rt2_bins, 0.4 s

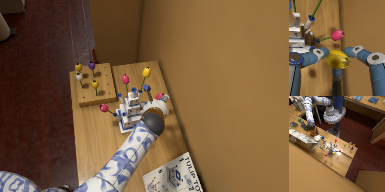R 685 315 1040, 34 60 -72, 90 -43 6, 32, tips 0 -25 146, 21 11 147, -21 12 146. Base. Camera 477 -59 1794, 19 48 -86, 97 -22 9

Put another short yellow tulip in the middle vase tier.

0 128 128 128 128 128 128 202 128 125 129 132 130 129 123 130 130 128 128 128
